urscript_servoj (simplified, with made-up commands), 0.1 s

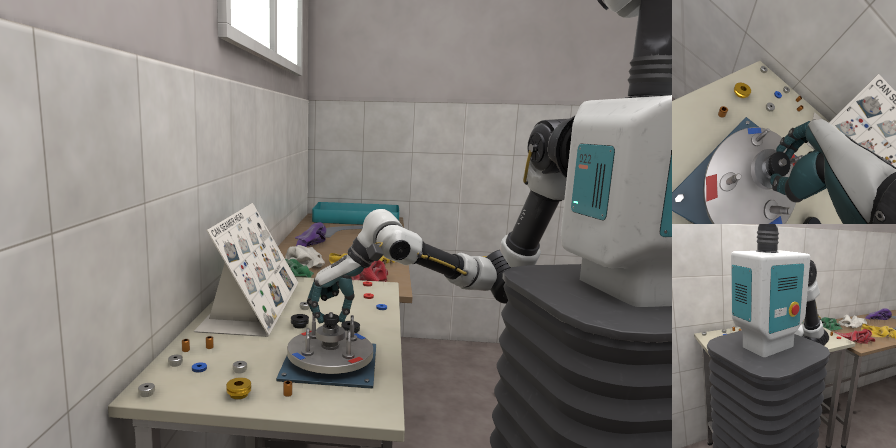R joints -4 26 121 14 -79 24, 416 -337 960, 1 1 -100, 98 -19 1, 29, tips 15 25 124, 24 69 126, 6 68 125, -10 43 56, -22 42 51. Torso joints 451. Base. Camera 570 702 1379, -15 -97 -20, -99 15 2
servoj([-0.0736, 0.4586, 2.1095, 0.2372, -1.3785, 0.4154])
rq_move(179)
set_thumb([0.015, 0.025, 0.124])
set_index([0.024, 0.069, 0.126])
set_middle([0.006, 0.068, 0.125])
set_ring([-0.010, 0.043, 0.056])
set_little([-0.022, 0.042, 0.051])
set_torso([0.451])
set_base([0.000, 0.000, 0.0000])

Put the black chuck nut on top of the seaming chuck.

servoj([0.0295, 0.1926, 2.0248, -0.2216, -1.5558, 0.6715])
rq_move(218)
set_thumb([0.015, 0.036, 0.122])
set_index([0.023, 0.063, 0.124])
set_middle([0.006, 0.063, 0.124])
set_little([-0.021, 0.042, 0.051])
set_base([0.000, 0.000, -0.0001])
